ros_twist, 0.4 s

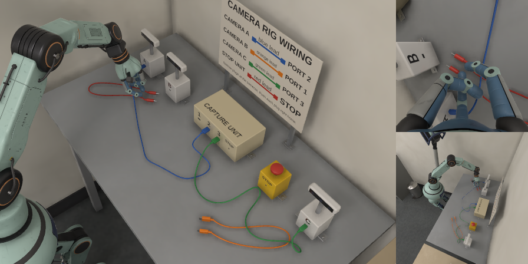R 537 206 899, 24 -31 -92, -58 71 -40, 21, tips 0 28 102, 12 7 147, -12 7 146. Base. Camera 54 -809 2010, 37 51 -77, 81 -59 0

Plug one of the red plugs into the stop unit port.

twist: {linear: {x: 0.013, y: -0.024, z: -0.040}, angular: {x: 0.00, y: 0.00, z: 0.25}}
gripper: {position: 0.021}
thumb: {thumb_x: 0.000, thumb_y: 0.000, thumb_z: -0.005}
index: {index_x: 0.000, index_y: 0.000, index_z: 0.000}
middle: {middle_x: 0.000, middle_y: 0.000, middle_z: 0.000}
cmd_vel: {linear: {x: 0.000, y: 0.000}, angular: {z: 0.000}}
